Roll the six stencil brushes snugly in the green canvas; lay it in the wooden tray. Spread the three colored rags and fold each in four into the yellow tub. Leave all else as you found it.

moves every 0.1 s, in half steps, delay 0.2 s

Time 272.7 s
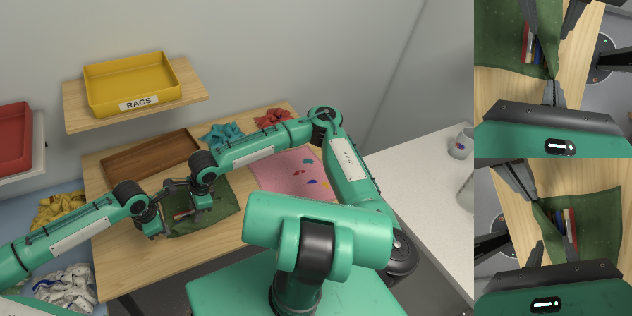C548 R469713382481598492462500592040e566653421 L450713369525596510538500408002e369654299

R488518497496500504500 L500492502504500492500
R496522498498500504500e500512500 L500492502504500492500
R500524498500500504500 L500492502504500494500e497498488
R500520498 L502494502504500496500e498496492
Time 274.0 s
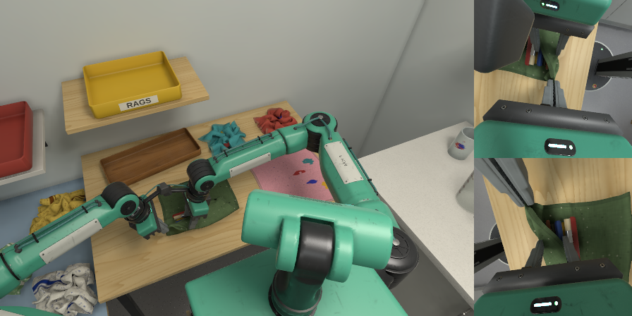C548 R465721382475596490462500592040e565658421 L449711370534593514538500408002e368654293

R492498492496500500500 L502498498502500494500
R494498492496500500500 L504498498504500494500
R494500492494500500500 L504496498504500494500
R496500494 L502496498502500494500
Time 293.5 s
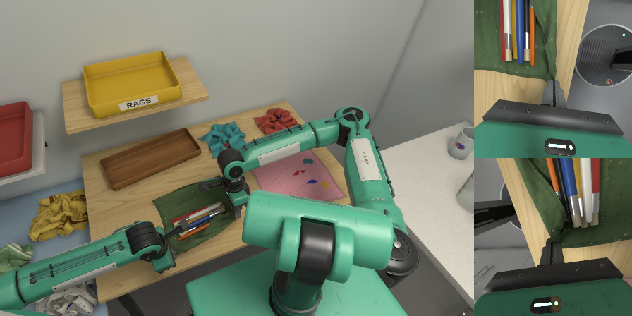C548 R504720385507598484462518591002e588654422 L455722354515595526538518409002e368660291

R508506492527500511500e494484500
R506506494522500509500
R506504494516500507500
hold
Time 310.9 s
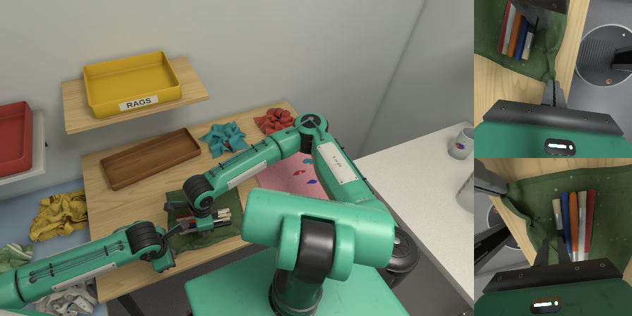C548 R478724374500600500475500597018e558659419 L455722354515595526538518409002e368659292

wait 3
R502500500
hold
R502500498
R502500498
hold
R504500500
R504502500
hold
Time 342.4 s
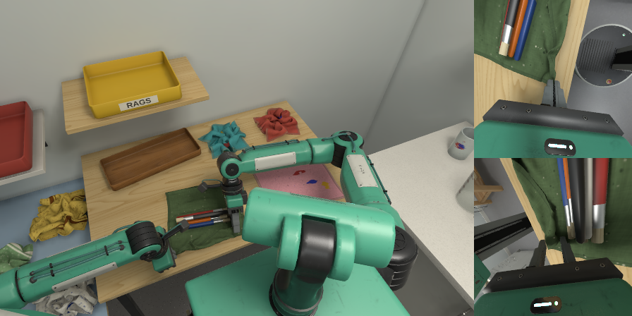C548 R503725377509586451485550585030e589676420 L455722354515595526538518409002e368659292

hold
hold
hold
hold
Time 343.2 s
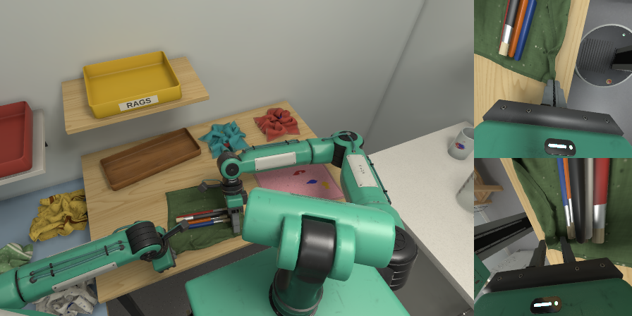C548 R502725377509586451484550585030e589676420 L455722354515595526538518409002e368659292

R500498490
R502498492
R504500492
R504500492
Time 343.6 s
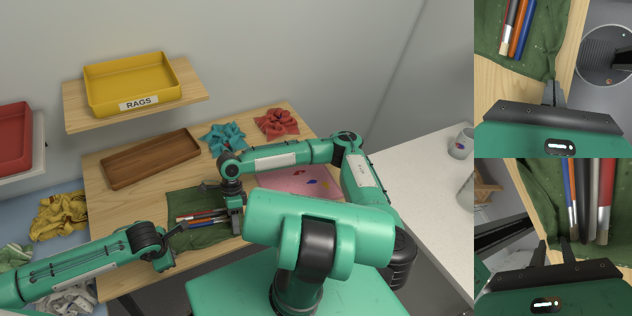C548 R502724375509587451484550585030e588677420 L455722354515595526538518409002e368659292

R504498492
R504496492
R504496492
R502496494
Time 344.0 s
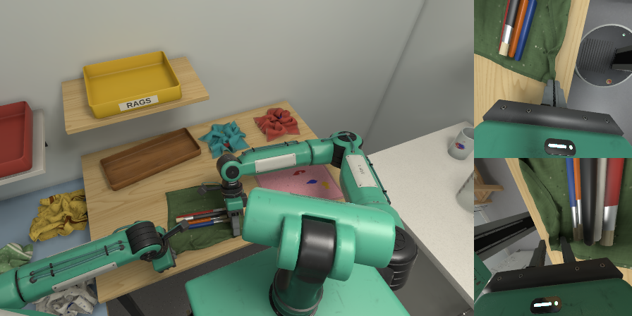C548 R502724374509587451484550585030e589677420 L455722354515595526538518409002e368659292

R502498496
hold
hold
R502498498
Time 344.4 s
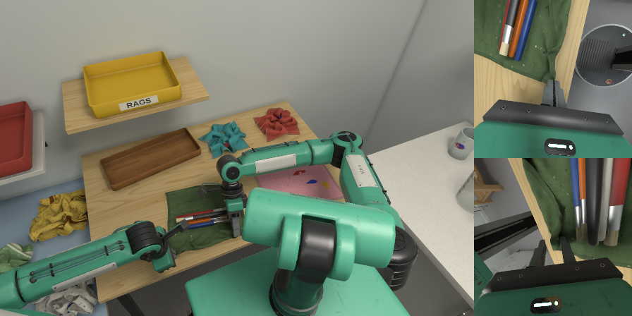C548 R502724373509587451484550585030e588677420 L455722354515595526538518409002e368659292

hold
hold
hold
hold
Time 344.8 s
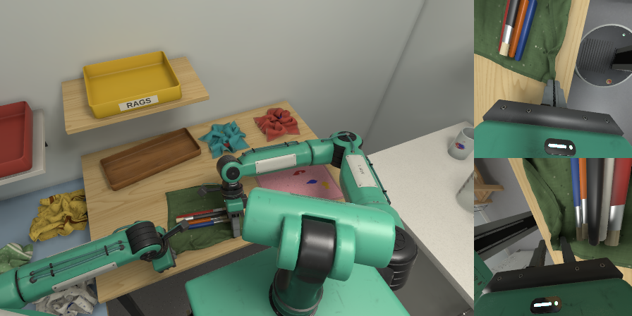C548 R503724373509586451484550585030e588677420 L455722354515595526538518409002e368659292

R502500498506500500504
R502500498510500502500
R502500498514500503500
R504502498518500503500
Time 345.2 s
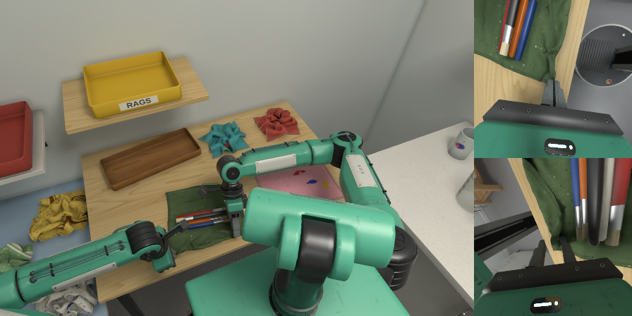C548 R503724373509587452484549586034e588676420 L455722354515595526538518409002e368659292

R502502496520500503500
R502502496520500505500
R502502496518500505500
R502500498516500503500
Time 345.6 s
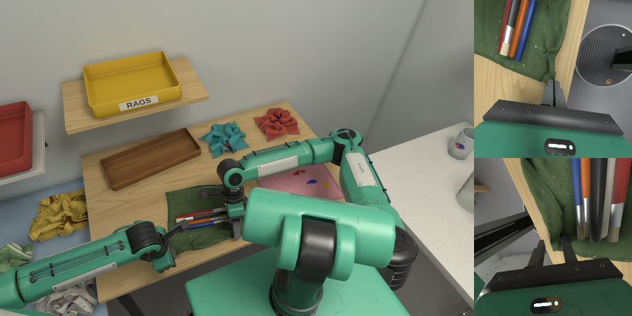C548 R503725372507593463483537591034e587674420 L455722354515595526538518409002e368659292

R502500498512502501500
R502500498508502502500
R502500498504500502500
hold
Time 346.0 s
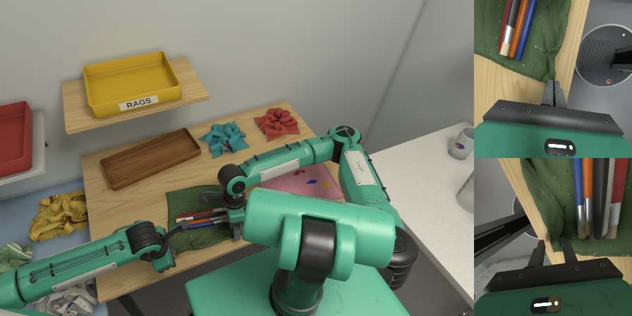C548 R503725372505597475483526595034e586672421 L455722354515595526538518409002e368659292

hold
R502498500500500500494
hold
hold
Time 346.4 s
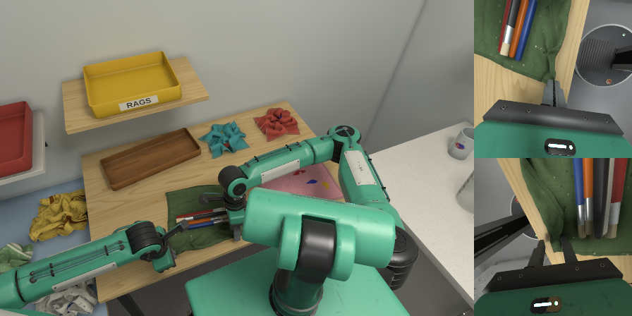C548 R503725372504597476482524595034e586672421 L455722354515595526538518409002e368659292

R502500500500500500494
hold
R502498498500500500494
hold
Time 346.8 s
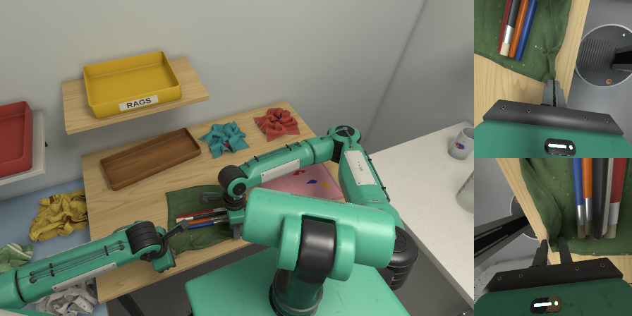C548 R503726372504597476482524595022e586672421 L455722354515595526538518409002e368659292

R502498498500500500494
hold
R502500498500500500497
hold
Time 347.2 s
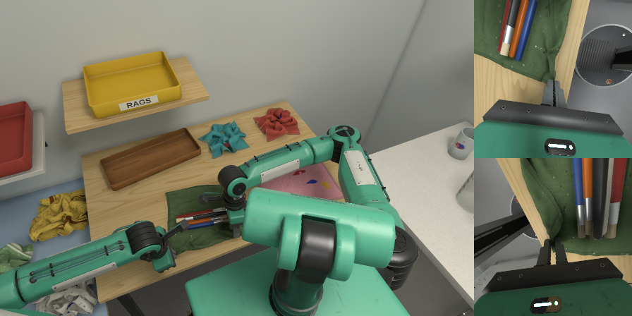C548 R503725372504597476483524595010e586672421 L455722354515595526538518409002e368659292

R502498500500500500497
hold
hold
hold
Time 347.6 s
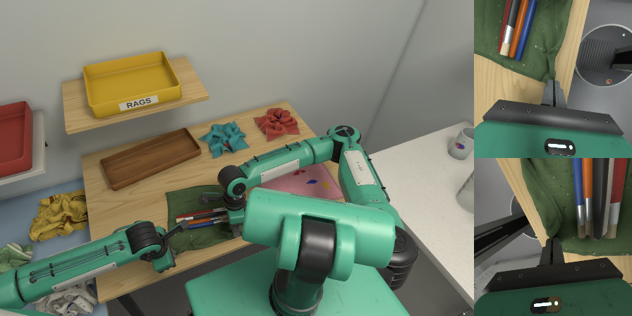C548 R503725372505597476483524595003e586672421 L455722354515595526538518409002e368659292

hold
R502500500500500500504
hold
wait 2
R502498500
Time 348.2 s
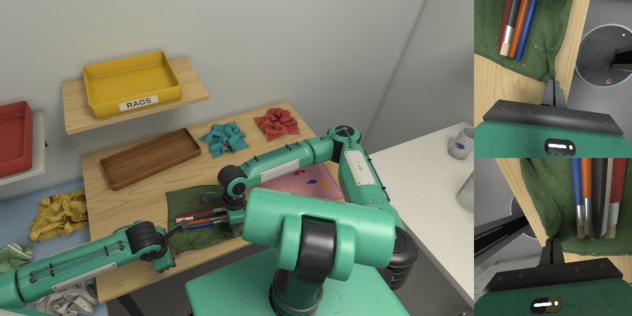C548 R503726372505597476483524595003e586672421 L455722354515595526538518409002e368659292

hold
hold
R502500500
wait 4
R504492498504500502500 L502490502
R506484496506498502500 L502480504498500502500
R508476496508498502500 L500470508496502502500
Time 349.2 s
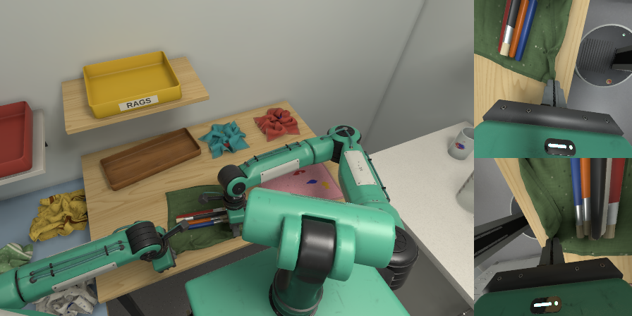C548 R503726373505597476483524596003e586672421 L455722354515595526538518409002e368659292

R508474500510498504500 L501464512494502502500
R508472504512500503500 L499464514494502502500
R506472508510500504500 L497466518494502502500
R506474510508500506500 L497470522494504502500
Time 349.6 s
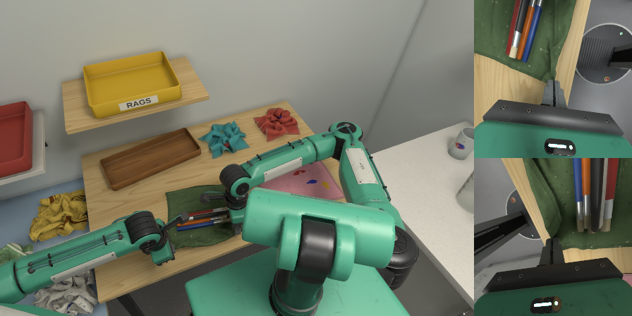C548 R504721373503599483481517597003e586668421 L454716356514596522536516408002e368656294

R505474514508500506500 L497472526494504502500
R505474516506500504500 L497474528492502500500
R503476518504500502500 L495476530490502498500
R503480520502500502500 L493478530490502498500
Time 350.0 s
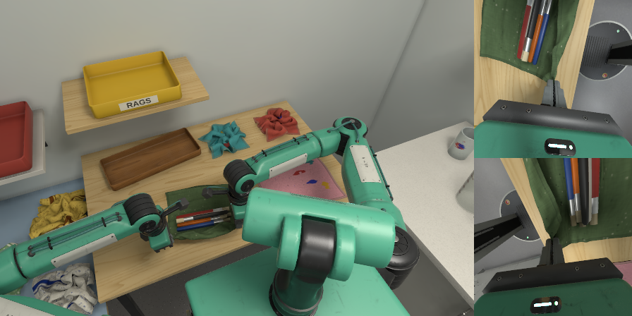C548 R505715375499599490481510598003e588664422 L453710361513598517534512407002e369652299

R503484522500500502500 L494484532490504500500
R503488524498500502500 L496488534488504499500
R503492526496500502500 L496490534484502499500
R503496528494500500500 L494492536484502499500
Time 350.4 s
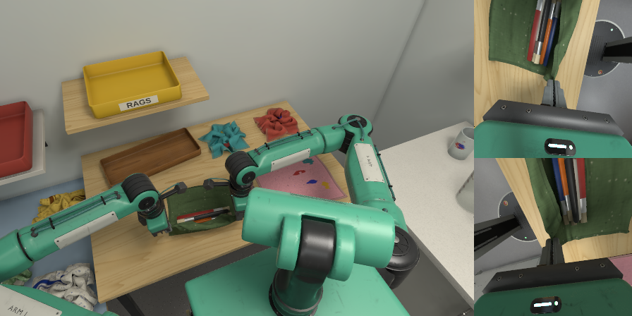C548 R505712380498600490481509598003e591662422 L452706368515599509532504405002e371650304

R503498528492500500500 L494496536484504499500
R503500526490500500500 L496502532484504497500
R503502522490502498500 L495504530484502497500
R503502516492500498500 L495504522488502499500
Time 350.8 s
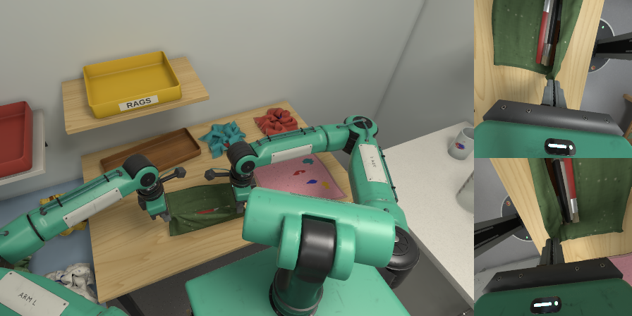C548 R505711386497599485480514597003e595662421 L450705377516599496530491405002e374649313

R501502512494500498500 L497502514492502500500
L500500506
hold
L502498498500500500500
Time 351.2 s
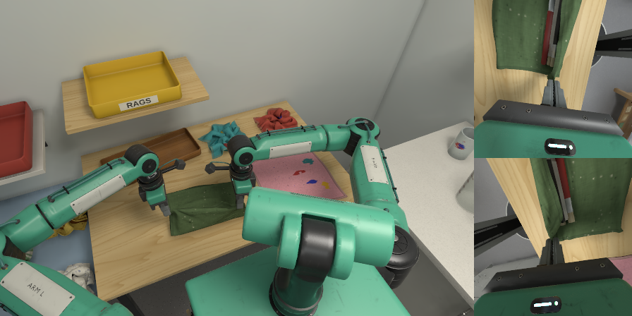C548 R505712390498598479481520596003e597664421 L449706381517598487528483406002e377650319

L500498498
hold
hold
L500498498
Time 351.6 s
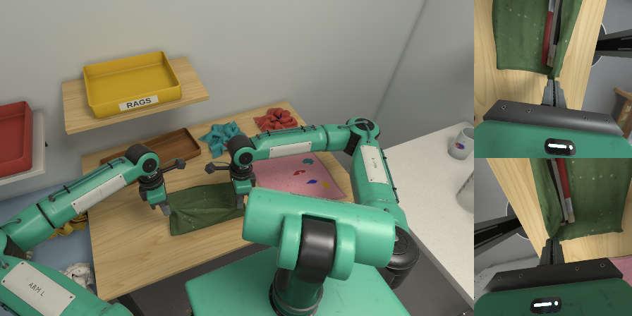C548 R505712390498598479481520596003e597664421 L449706381517598487528482406002e377650319

R500498498
L500500498
hold
hold
hold
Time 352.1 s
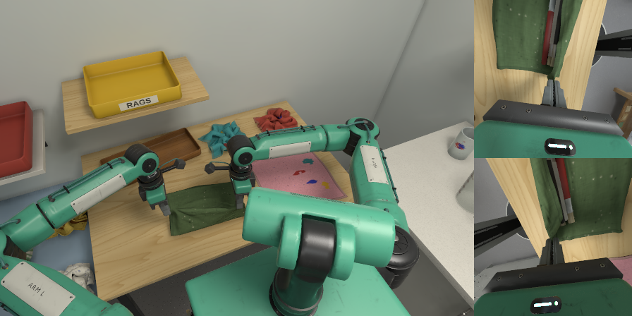C548 R505712390499598479481520596003e596664421 L449706381517598487528483406002e377651319

R500502506498498500500 L500502506494500500500
R497504516494496498500 L499506512486502503500
R493510524490494496500 L495514520478502503500
R493514526488492497500 L495520524474502501500
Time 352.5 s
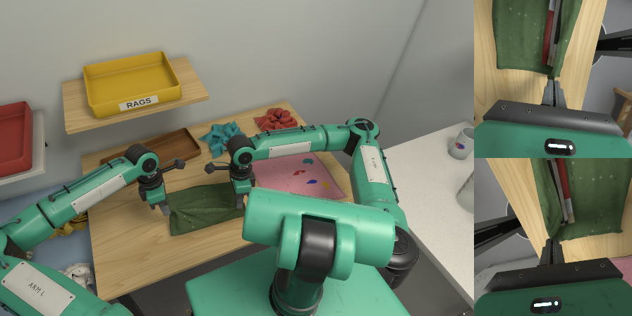C548 R505712390499598479481521596003e596664421 L449706382517597486528481406002e378651320

R493516524484494497500 L495524522474502497500
R495516520478496495500 L495524518476500493500
R497516512472498493500 L495526514474500491500
R498516508470500491500 L496530510472500491500
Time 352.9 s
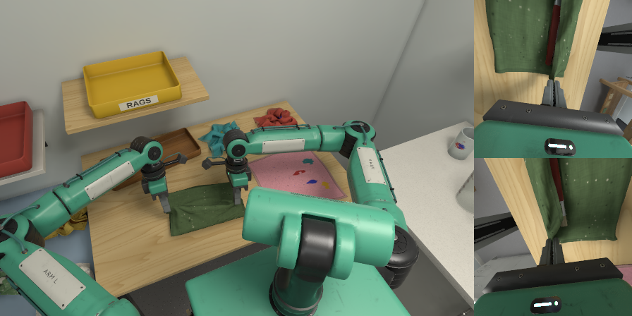C548 R503715396502595469477531592003e594667421 L448711387517593468526464410002e383653330

R500514504470500491500 L498530506474500493500
R500510502472500493500 L500528502476500493500
R500506498478500493500 L502522498482500495500
R502502498484500495500 L502514496490500498500
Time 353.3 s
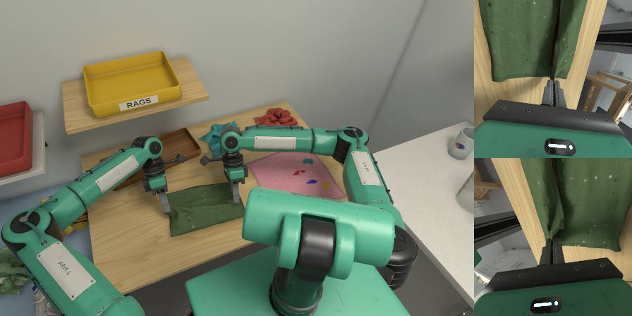C548 R502718399508585449478552583003e591673420 L447717390522583450524445420002e389660337

L502506494
R502498496498500500500
hold
hold
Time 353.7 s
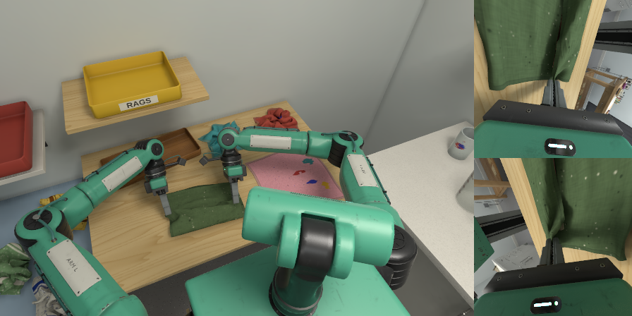C548 R502720399511578438481563575003e589677420 L447721390524578442522437426002e391663339

R500500500500500500515 L500498498500500500516
hold
hold
hold
